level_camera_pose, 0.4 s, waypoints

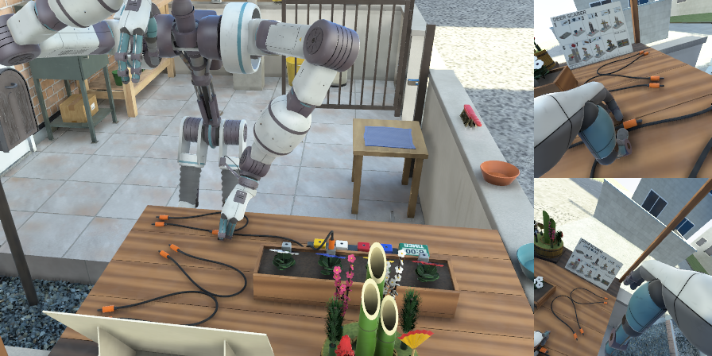R -310 360 1191, 0 100 -1, -19 -1 -98, 119, tips 21 -14 152, 30 130 154, 6 130 155. L -153 924 1262, -33 94 3, 11 1 99, 8, tips 24 -38 133, 26 -79 135, 9 -54 93. Camera 926, -1 50 87, 100 2 0
R422590548500600499481499402119t500500500i500500500m500500500 L462731565467594503511501599008t500500500i500500500m500500500

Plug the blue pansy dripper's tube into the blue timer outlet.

R423590548 L462732565467594503511501599003t500496500i500504500
